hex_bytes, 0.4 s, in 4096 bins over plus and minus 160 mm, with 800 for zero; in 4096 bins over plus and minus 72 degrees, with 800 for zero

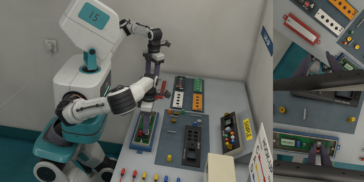R 87 898 1213, 0 100 0, -18 0 -98, 15. L 123 817 1570, 0 100 0, 57 0 -82, 60. Base. Camera 955, 2 50 87, 100 -5 0

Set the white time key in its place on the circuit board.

7EA7FF828800800815E7A800800800800800800882800800800
